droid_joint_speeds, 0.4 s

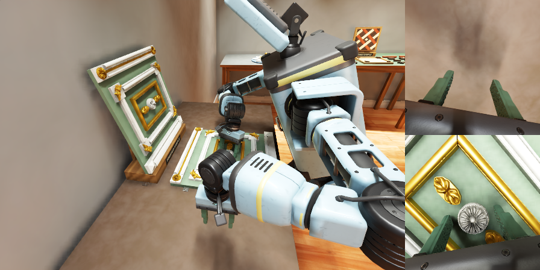R joints 88 12 -89 122 55 -91 46, 311 47 37, 11 19 -98, 87 -49 0, 70. L joints 106 101 -92 132 -96 81 -59, 298 452 98, 0 0 -100, 100 -1 0, 63. Torso joints 420. Base. Camera 244 794 623, 21 -81 -54, -98 -22 -5

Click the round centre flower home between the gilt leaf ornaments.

[0.12, 0.07, 0.18, 0.16, 0.22, -0.15, 0.02, 0.03, 0.00, 0.00, 0.00, 0.00, 0.00, 0.00, 0.00, 0.43, 0.000, 0.000, 0.000, 0.000]
